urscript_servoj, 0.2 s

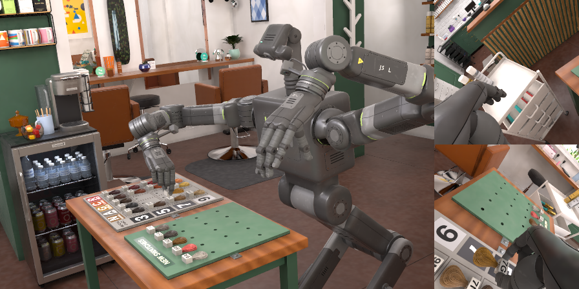R joints 88 60 -77 109 113 -69 -44, 420 -179 919, 0 0 -100, 1 100 0, 10, tips 15 29 124, 16 62 126, 7 45 63, -10 43 56, -22 42 51. L joints 3 111 30 98 105 -76 19, 440 433 1149, 0 0 -100, -100 0 0, 96, tips 15 12 123, 21 -106 124, 4 -106 125, -13 -107 122, -28 -104 102. Torso joints 226. Base. Camera 1007 1127 1430, -50 -83 -26, -84 53 -8
servoj([1.5279, 1.0458, -1.3417, 1.9053, 1.9710, -1.2038, -0.7727]) # right
rq_move(229) # right
set_thumb([0.015, 0.029, 0.124]) # right
set_index([0.016, 0.062, 0.126]) # right
set_middle([0.007, 0.045, 0.063]) # right
set_ring([-0.010, 0.043, 0.056]) # right
set_little([-0.022, 0.042, 0.051]) # right
servoj([0.0445, 1.9435, 0.5224, 1.7138, 1.8273, -1.3209, 0.3304]) # left
rq_move(0) # left
set_thumb([0.015, 0.012, 0.123]) # left
set_index([0.021, -0.106, 0.124]) # left
set_middle([0.004, -0.106, 0.125]) # left
set_ring([-0.013, -0.107, 0.122]) # left
set_little([-0.028, -0.104, 0.102]) # left
set_torso([0.226])
set_base([0.000, 0.000, 0.0000])

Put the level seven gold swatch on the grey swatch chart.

servoj([1.4841, 1.2058, -1.2938, 1.8683, 2.0538, -1.2959, -0.9575]) # right
rq_move(255) # right
set_thumb([0.016, 0.047, 0.119]) # right
set_index([0.019, 0.044, 0.120]) # right
set_ring([-0.010, 0.042, 0.056]) # right
